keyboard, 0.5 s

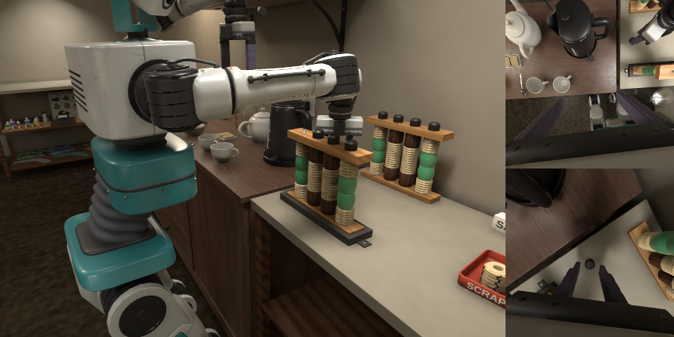R 246 390 954, -1 100 0, 97 1 -23, 46. L -48 129 1065, 0 100 0, 56 0 -83, 128. Base. Camera 443, -1 37 93, 100 2 0

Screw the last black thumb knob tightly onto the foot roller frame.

R> f3
